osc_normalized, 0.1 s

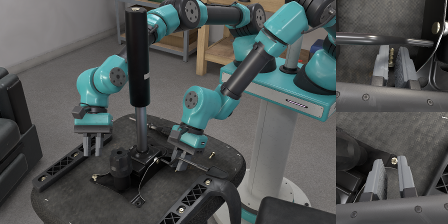R 923 -117 874, 48 43 -76, 68 -74 1, 19. L 749 39 810, 49 1 -87, 2 -100 0, 12. Camera 1319 519 1450, -63 -57 -53, -67 74 0

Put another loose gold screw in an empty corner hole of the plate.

[0.000, 0.000, 0.000, 0.000, 0.000, 0.000, 0.60, -0.022, 0.001, 0.025, 0.000, 0.000, 0.000, 0.80]
